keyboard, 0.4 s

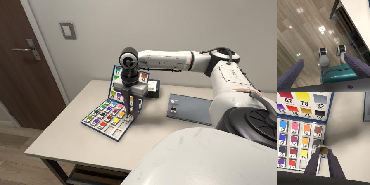R -31 407 415, 1 100 0, 89 0 -46, 25. L -236 159 -45, 0 100 0, 57 0 82, 128. Base. Head -55 35. Camera 477, 0 57 82, 100 0 0

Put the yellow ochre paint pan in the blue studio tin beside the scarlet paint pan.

R> a83 f11 s34 x5
